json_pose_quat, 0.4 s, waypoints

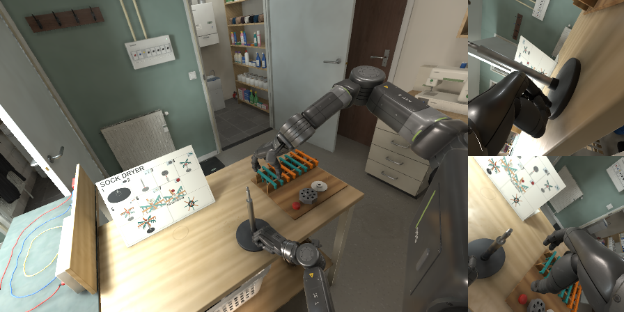R 467 -151 279, 2 -11 -99, 99 -11 3, 74, tips 14 3 125, 24 93 126, 6 91 126, -9 39 63, -22 39 58. L 460 -29 20, 63 22 -74, -75 41 -52, 0, tips 21 -44 80, 17 -51 125, 6 -43 75, -10 -40 66, -22 -38 60. Base. Camera 168 351 758, 55 -62 -56, -81 -57 -15
{"right": {"position": [0.467, -0.151, 0.279], "rotation": [0.045, 0.743, 0.667, -0.029], "gripper": 0.074, "thumb": [0.014, 0.003, 0.125], "index": [0.024, 0.093, 0.126], "middle": [0.006, 0.091, 0.126], "ring": [-0.009, 0.039, 0.063], "little": [-0.022, 0.039, 0.058]}, "left": {"position": [0.460, -0.029, 0.020], "rotation": [0.348, -0.533, 0.766, -0.095], "gripper": 0.000, "thumb": [0.021, -0.044, 0.080], "index": [0.017, -0.051, 0.125], "middle": [0.006, -0.043, 0.075], "ring": [-0.010, -0.040, 0.066], "little": [-0.022, -0.038, 0.060]}, "base": [0.000, 0.000, 0.000]}

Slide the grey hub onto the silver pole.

{"right": {"position": [0.417, -0.270, 0.175], "rotation": [0.109, 0.639, 0.758, -0.076], "gripper": 0.096, "thumb": [0.015, -0.012, 0.123], "index": [0.024, 0.105, 0.125], "middle": [0.006, 0.106, 0.126], "ring": [-0.010, 0.040, 0.066], "little": [-0.022, 0.039, 0.059]}, "left": {"position": [0.458, -0.028, 0.012], "rotation": [0.343, -0.533, 0.768, -0.088], "thumb": [0.021, -0.045, 0.080], "index": [0.018, -0.046, 0.123], "middle": [0.006, -0.043, 0.076]}}
